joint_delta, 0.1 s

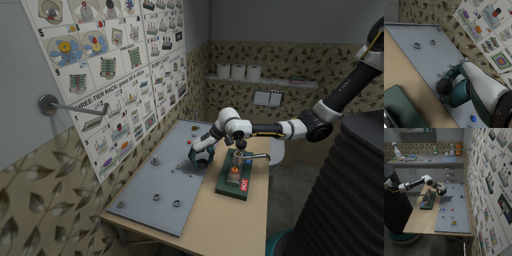R joints 15 9 86 4 -63 8, 531 -307 69, 0 0 -100, 99 -14 0, 40, tips 15 18 124, 24 73 125, 7 72 125, -10 41 57, -22 41 51. Torso joints 412. Base. Camera 659 284 638, -13 -83 -55, -98 18 -3

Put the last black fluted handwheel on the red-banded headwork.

R455507643574402398485t501518496i499491498m500491497r500501499l500500500 B500500500
